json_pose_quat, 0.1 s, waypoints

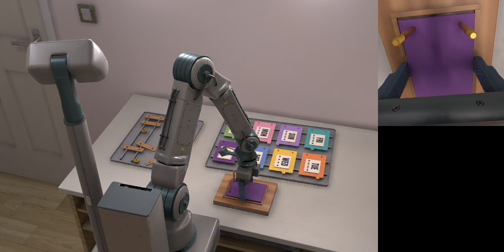R 374 -171 39, 0 0 -100, 100 -5 0, 89. Base. Camera -898 -452 1285, 75 28 -59, 31 -95 -6
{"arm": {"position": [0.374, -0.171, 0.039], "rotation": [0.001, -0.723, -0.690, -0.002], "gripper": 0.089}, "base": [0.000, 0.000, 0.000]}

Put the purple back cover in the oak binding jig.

{"arm": {"position": [0.373, -0.170, 0.037], "rotation": [0.002, -0.723, -0.691, 0.000], "gripper": 0.085}}
